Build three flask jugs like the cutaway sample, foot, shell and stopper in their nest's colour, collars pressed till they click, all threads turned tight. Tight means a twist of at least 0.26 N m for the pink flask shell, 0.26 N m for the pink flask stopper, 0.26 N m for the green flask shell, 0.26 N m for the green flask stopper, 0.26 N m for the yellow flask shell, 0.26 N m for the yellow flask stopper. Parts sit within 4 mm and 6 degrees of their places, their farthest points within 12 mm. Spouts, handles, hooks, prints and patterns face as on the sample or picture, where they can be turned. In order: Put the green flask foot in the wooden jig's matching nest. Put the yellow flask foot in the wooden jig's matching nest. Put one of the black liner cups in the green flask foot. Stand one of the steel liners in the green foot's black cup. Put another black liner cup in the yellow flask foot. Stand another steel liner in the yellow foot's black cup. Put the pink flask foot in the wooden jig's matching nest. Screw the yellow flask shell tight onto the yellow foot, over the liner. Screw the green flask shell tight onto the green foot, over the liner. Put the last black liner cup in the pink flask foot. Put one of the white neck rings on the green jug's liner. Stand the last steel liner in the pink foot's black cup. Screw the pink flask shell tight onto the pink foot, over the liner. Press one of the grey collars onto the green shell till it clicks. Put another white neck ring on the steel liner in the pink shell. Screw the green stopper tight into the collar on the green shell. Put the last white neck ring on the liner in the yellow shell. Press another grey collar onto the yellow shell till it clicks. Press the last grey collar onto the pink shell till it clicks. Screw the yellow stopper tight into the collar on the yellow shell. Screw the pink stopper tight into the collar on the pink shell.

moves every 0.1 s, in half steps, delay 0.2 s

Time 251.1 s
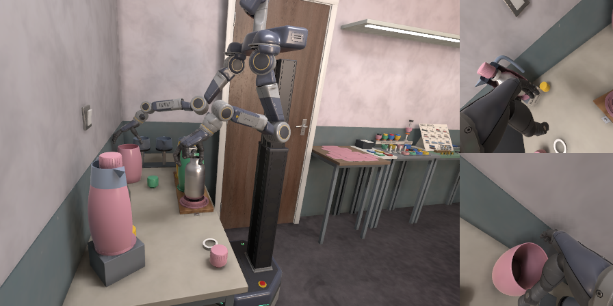C517 R361601597500600500404500473096t515474615i521620615m504621617r488621612l472617592e462540603 L467581477500600500596500527064t515493624i524414625m507414625r490460566l479461560e557553518

R503526501
R501516502
hold
R503500501
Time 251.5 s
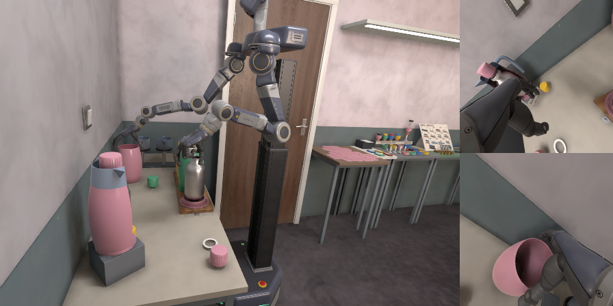C517 R361608597500600500404500473096t515474615i521620615m504621617r488621612l472617592e461540605 L467581477500600500596500527064t515493624i524414625m507414625r490460566l479461560e557553518

hold
Rt500506504i500491506m500490506r499493505l500493506
Rt500512507i500487508m500487508r499489508l500490508
Ri500487508m500487507r500489507l500489508
